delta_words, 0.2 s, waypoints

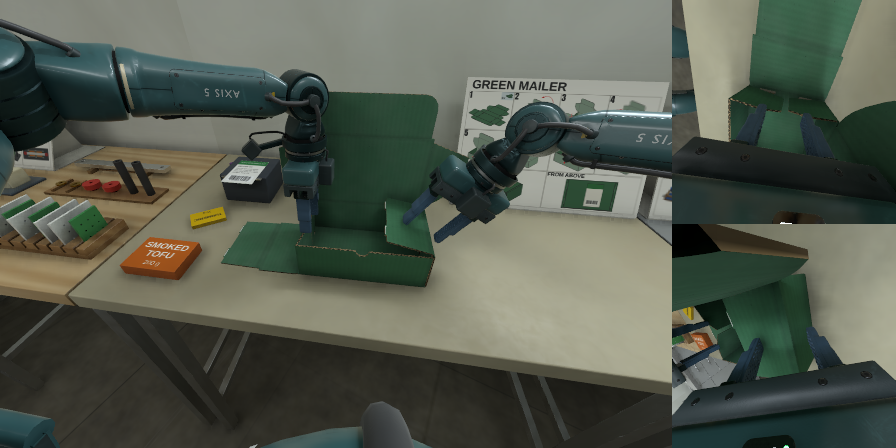R 160 298 371, -49 86 13, 86 50 -12, 62. L -50 299 400, -1 100 -4, 15 4 99, 49. Base. Head 9 38. Camera 382, 0 62 79, 100 0 0

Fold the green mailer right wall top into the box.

R left 6 down 11 away 3 tipaway 3 cw 2 tipright 10 close 3 L left 1 down 11 near 1 tipnear 1 open 1 B500500500
